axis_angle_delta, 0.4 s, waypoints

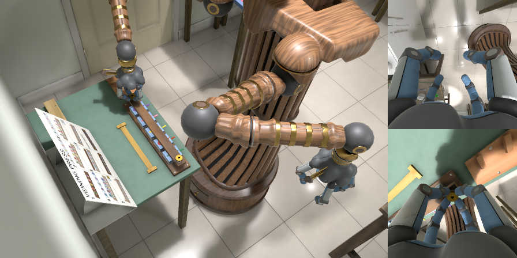R 515 -224 88, 0 0 -100, -97 -26 0, 23, tips 0 -22 178, 22 0 178, 1 21 178, -21 0 178. L 180 593 345, 0 0 -100, 74 -68 0, 80, tips 0 49 179, 50 0 179, 0 -50 179, -50 0 179. Camera 831 804 1383, -31 -47 -83, -88 48 6

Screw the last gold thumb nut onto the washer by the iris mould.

right position: 0.1 -0.1 0.0; rotation: 0.00 0.00 -1.00 45.3; gripper: 0.8; thumb: 0.0 0.5 -0.2; index: -0.8 0.0 -0.4; middle: -0.1 -0.9 -0.4; ring: 0.7 -0.1 -0.4
left position: 6.5 -7.2 0.0; rotation: -0.02 -0.04 1.00 9.4; gripper: 4.4; thumb: 0.0 -1.9 0.0; index: -1.9 0.0 0.0; middle: 0.0 1.9 0.0; ring: 1.9 0.0 0.0
